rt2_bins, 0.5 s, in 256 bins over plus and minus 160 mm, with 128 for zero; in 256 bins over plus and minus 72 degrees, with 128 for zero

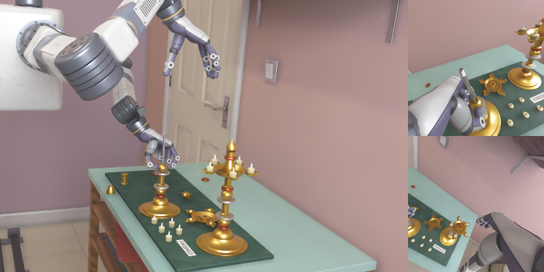R 392 -343 1294, 0 0 -100, 100 0 0, 96, tips 15 -12 123, 21 106 124, 4 106 125, -13 107 122, -28 104 102. L 439 -78 950, -2 -42 -91, -100 -1 3, 14, tips 18 -26 107, 17 -66 108, 6 -45 63, -10 -43 55, -22 -42 50. Base. Camera -83 -1474 1440, 41 88 -24, 91 -40 8

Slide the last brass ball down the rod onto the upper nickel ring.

0 128 128 128 128 128 128 0 128 128 128 128 128 128 128 128 128 128 128 128 128 128 128 128 128 128 128 128 128 185 127 136 129 126 118 128 128 129 133 128 128 130 127 128 130 128 128 128
